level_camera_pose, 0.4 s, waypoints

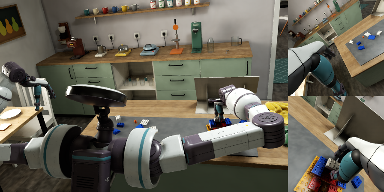R 369 880 1438, -1 100 1, 5 -1 100, 35, tips 21 30 152, 33 84 154, 9 85 153. L -626 567 1295, 0 100 0, -29 0 -96, 119, tips 21 14 152, 30 -130 154, 6 -130 154. Base. Camera 962, -5 42 90, 99 13 0
R592720609499600501505499600035t500500500i500500500m500500500 L344642574500600500471500404119t500500500i500500500m500500500 B500500500

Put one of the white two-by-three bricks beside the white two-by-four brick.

R592718609499600501505499600036i500502500
